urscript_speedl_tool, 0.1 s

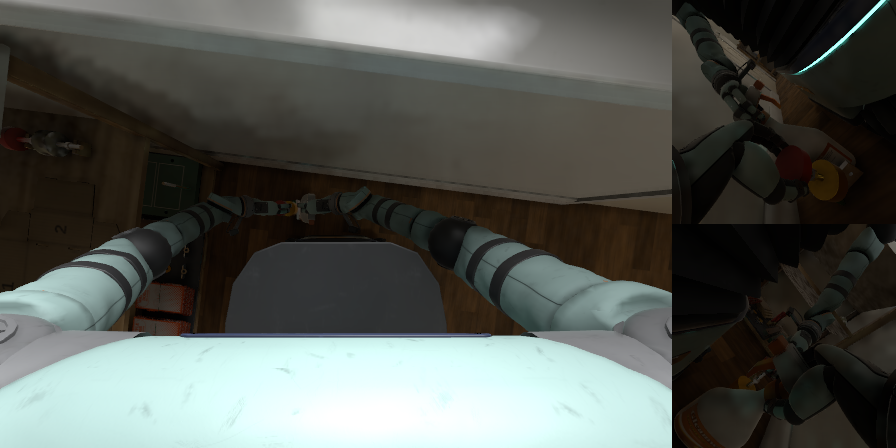R -81 810 42, -33 94 7, -94 -32 -5, 25, tips 12 19 104, 16 56 105, 3 57 104. L -188 852 42, 22 97 9, -97 22 -2, 44, tips 13 -11 104, 18 -67 105, 4 -67 105. Base. Head 0 62. Camera 1036, 0 100 -1, 100 0 0

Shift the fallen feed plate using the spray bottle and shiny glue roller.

speedl(in_tool([0.000, 0.000, 0.000, -0.07, 0.02, 0.01]), a=5) # right
rq_move(223) # right
set_thumb([0.000, 0.000, 0.000]) # right
set_index([0.000, 0.000, 0.000]) # right
set_middle([0.000, 0.000, 0.000]) # right
speedl(in_tool([0.000, 0.000, 0.000, 0.04, 0.01, -0.01]), a=5) # left
rq_move(164) # left
set_thumb([0.000, 0.000, 0.000]) # left
set_index([0.000, 0.000, 0.000]) # left
set_middle([0.000, 0.000, 0.000]) # left
set_base([0.000, 0.000, 0.00])
set_head([0.00, 0.00])
